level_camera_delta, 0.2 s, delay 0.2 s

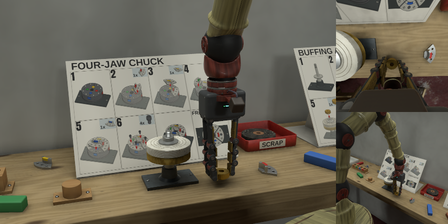R 112 344 779, 0 100 0, 96 0 28, 34. Camera 381, -1 26 97, 100 3 0

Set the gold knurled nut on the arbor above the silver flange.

R500412500500500500490
